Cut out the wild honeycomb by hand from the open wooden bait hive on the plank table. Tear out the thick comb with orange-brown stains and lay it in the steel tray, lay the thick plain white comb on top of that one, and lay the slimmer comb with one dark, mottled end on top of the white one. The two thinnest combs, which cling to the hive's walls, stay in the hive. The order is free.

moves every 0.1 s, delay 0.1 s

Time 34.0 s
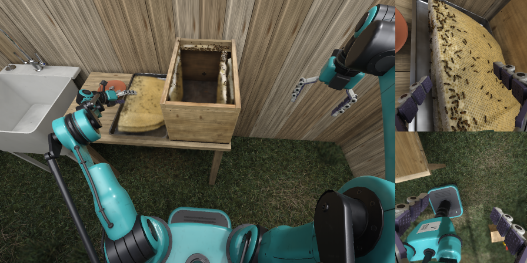C557 R598608344500600499587500451116e551547247 L400690434552560560578438494116e416604317

hold
hold
hold
L501498500
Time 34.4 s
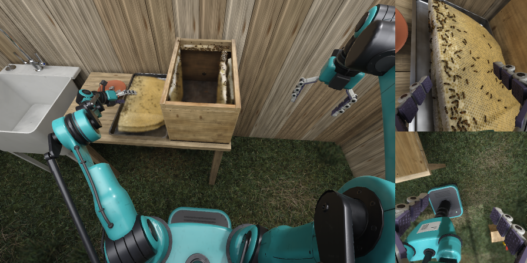C557 R598608344500600499587500451116e551548247 L400690434552560560578438494116e416604317

L502498500
hold
hold
hold
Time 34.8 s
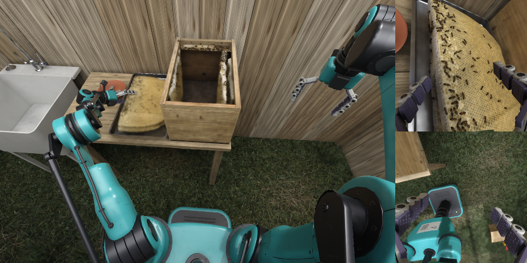C557 R598608344500600499587500451116e551548247 L400690434552560560578438494116e416604317

L501493498
L502487496
L505477493
L509468490500500502492
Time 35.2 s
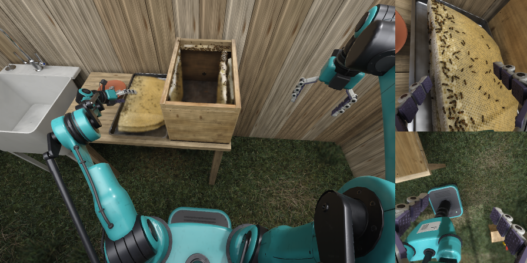C557 R598608344500600499587500451116e552548247 L401687434552560560578438494116e416601316

L515458489501500504500
L522452489501500506478
L529448490501500509500
L535446492501500512486
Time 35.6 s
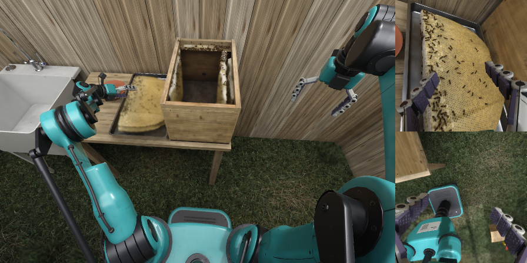C557 R598608344500600499587500451116e551548247 L407672430548563561582444494094e423585310

L539445494501500514500
L541445495501500514483
L541445495501500515500
L541445495502500515484
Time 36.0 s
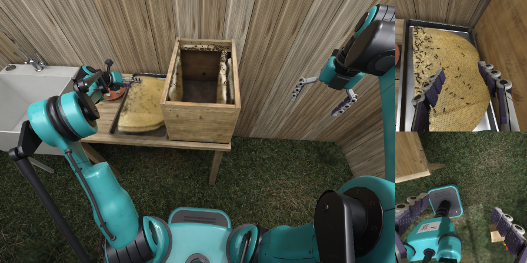C557 R598608344500600499587500451116e551548248 L420654429536570561591458494066e436569301

L541445495502500515500
L542447495502500515492
L545450497502500514500
L549455498502500514500
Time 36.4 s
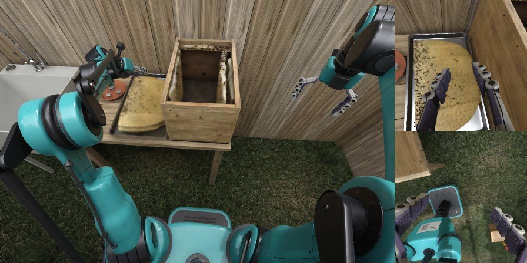C557 R598608344500600499587500451116e551548248 L434636428523575562597476493047e447559290

L554461500502500514500
L557466502502500514500
L560471503501500512500
L562476503501500509500
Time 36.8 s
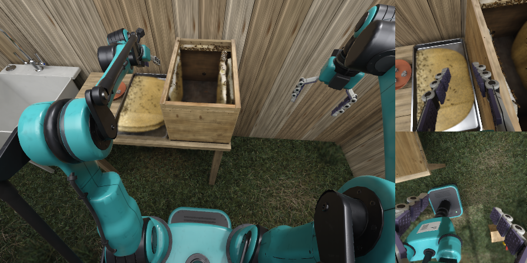C557 R598608344500600499587500451116e551548248 L453624429511577563599492493047e456555283

L563484503501501505500
L565490503501501501500
L566496503501502498500
L567499502500502495500
